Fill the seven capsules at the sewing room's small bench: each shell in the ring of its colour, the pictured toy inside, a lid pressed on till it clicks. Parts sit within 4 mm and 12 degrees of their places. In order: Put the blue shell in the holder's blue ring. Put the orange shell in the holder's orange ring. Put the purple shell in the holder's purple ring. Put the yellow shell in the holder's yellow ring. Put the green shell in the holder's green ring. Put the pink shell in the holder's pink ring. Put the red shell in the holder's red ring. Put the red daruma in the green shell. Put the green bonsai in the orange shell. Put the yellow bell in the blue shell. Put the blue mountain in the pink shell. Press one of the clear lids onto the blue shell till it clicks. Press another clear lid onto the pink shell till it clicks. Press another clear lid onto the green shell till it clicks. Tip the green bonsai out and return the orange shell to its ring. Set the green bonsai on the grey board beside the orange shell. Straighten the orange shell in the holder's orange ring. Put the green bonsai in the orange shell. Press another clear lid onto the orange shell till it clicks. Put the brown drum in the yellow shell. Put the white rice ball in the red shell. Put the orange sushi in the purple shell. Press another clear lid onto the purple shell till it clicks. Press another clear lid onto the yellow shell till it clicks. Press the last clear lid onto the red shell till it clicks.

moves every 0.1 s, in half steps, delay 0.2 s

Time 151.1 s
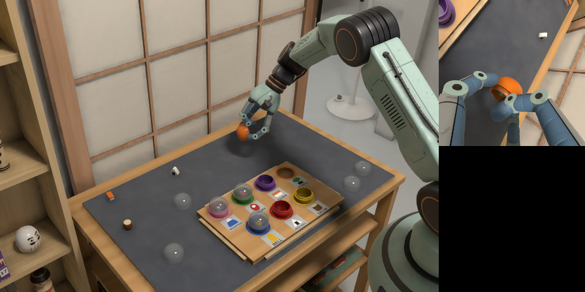C535 R519686531442579479433469568042t500470645i484491610m469522647e576590474

R508512504488500532500
R509512501488500532500
R507512502488500532500
R507510502490500531500
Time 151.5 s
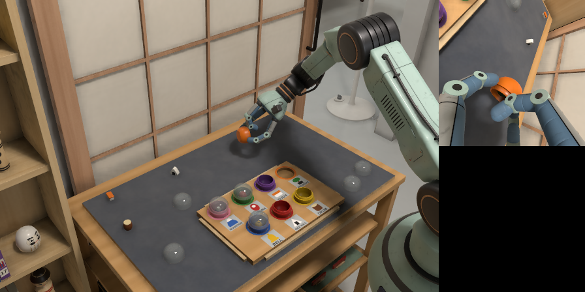C535 R520688532426561473442461571042t500470645i484491610m469522647e580596481

R505510502490500531500
R505510502488500532500
R507512502488500532500
R507512502489500529500
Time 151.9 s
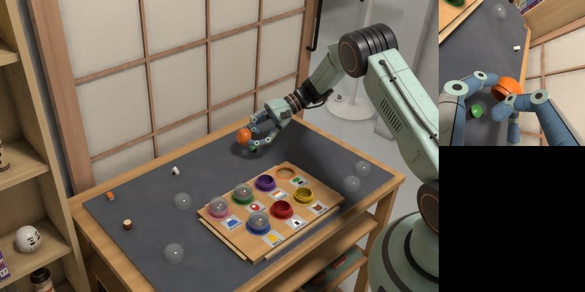C535 R521689532413537468453454575042t500470645i484491610m469522647e584608490

R503506501494500519500
R500502500
hold
hold
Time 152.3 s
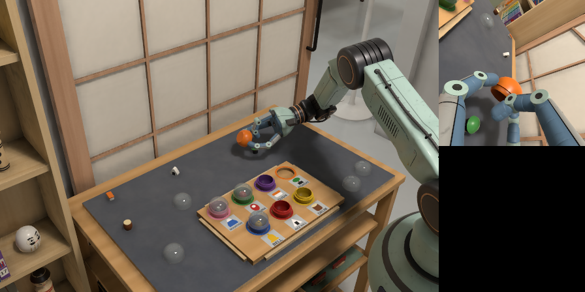C535 R522691533408519467461451578042t500470645i484491610m469522647e585615494

R503506501494500513500
R504510501490500525500
R504508501493500517500
R502502499498500507500
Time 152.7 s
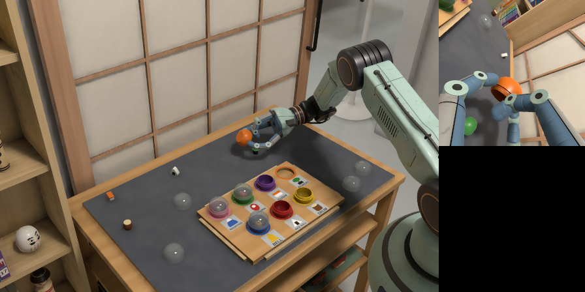C535 R522691532407513466464451579042t500470645i484491610m469522647e586620496

hold
hold
hold
R496496501505500485500
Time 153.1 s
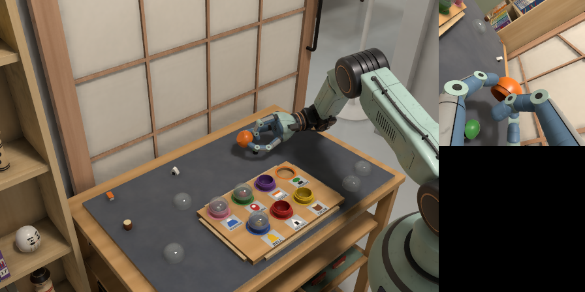C535 R522691532406506466467450580042t500470645i484491610m469522647e586622497

R494490500510500473500
R495486498510500469500
R495488498512502468500
R493490498512500468500
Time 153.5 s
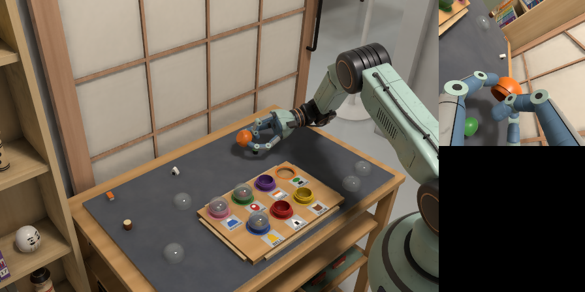C535 R522691533408520467461451578042t500470645i484491610m469522647e585613493

R493490498510500467500
R493490498512500466500
R495490498512500468500
R493488498510500469500
